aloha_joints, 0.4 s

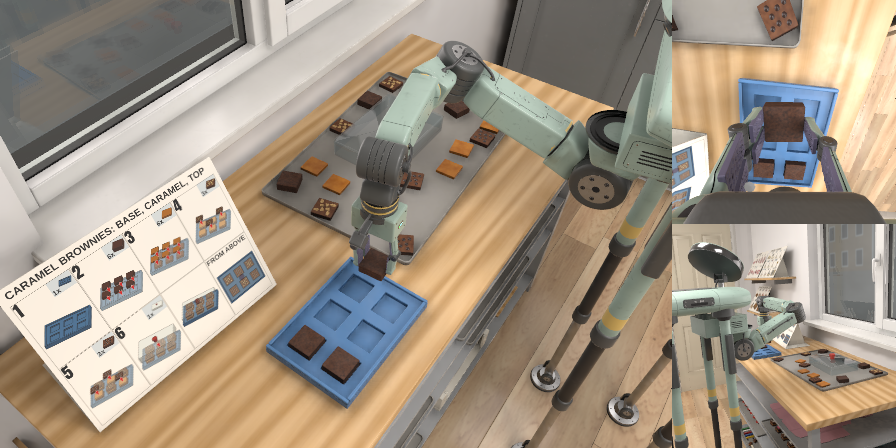R joints 8 111 -81 99 -68 96 10, 571 343 121, -1 -1 -100, -99 10 0, 49. Torso joints 609. Base. Camera 339 1008 989, 29 -61 -74, -90 -43 0
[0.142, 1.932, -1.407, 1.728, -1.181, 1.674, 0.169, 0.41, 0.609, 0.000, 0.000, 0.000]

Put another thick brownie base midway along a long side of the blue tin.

[-0.116, 1.938, -1.502, 1.536, -1.206, 1.649, 0.303, 0.38, 0.608, 0.000, 0.000, 0.000]
